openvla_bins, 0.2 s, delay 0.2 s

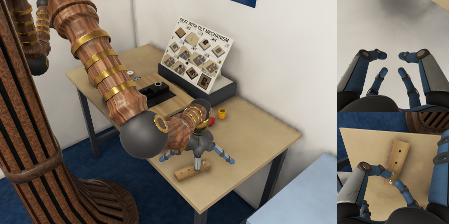R 117 211 1205, 2 77 63, 6 -63 77, 20, tips 0 -20 163, 144 0 159, 0 20 162, -144 0 160. L -671 -538 1784, -11 6 99, 28 96 -3, 53, tips 0 36 179, 36 0 179, 0 -36 179, -36 0 179. Base. Camera 1772, -2 -78 -62

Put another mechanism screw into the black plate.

128 137 135 127 128 128 26 128 128 128 128 128 128 128 128 128 128 128 128 128 128 128 128 128 128 69 128 128 128 128 128 128 128 128 128 128 128 128 128 128 128
